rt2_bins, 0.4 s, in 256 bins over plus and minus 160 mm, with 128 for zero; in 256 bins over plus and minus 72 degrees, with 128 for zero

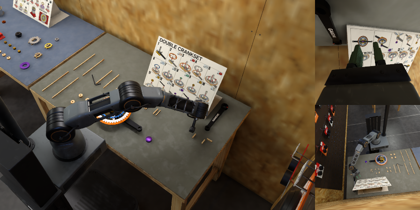R 597 -351 90, 55 29 -78, -46 89 1, 30. Base. Camera -278 -723 1273, 51 36 -78, 58 -82 0

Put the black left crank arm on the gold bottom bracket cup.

0 146 77 110 127 131 85 174 128 128 128
